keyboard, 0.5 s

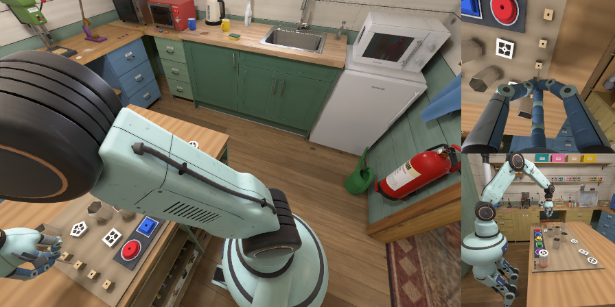R -467 525 69, -1 100 0, -69 -1 -72, 0, tips 0 -9 147, 7 4 146, -7 4 147. Base. Camera 669, 0 78 62, 100 0 0

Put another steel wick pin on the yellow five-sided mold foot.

> d59 r36 w53 x1 index 1 0 1
